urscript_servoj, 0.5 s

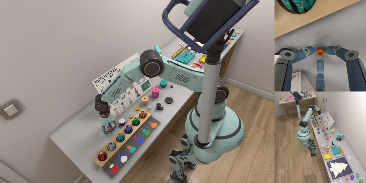R joints -43 49 80 -7 45 10, 417 405 26, 0 0 -100, 79 61 0, 31, tips 0 -23 147, 20 12 146, -20 12 146. Torso joints 282. Base. Camera -166 748 970, 49 -53 -70, -77 -63 -6
servoj([-0.7430, 0.8555, 1.4043, -0.1209, 0.7910, 0.1662])
rq_move(200)
set_thumb([0.000, -0.023, 0.147])
set_index([0.020, 0.012, 0.146])
set_middle([-0.020, 0.012, 0.146])
set_torso([0.282])
set_base([0.000, 0.000, 0.0000])

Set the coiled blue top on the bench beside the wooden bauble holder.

servoj([-0.6613, 0.6144, 1.5966, -0.1049, 0.8327, 0.0699])
rq_move(199)
set_middle([-0.021, 0.012, 0.146])
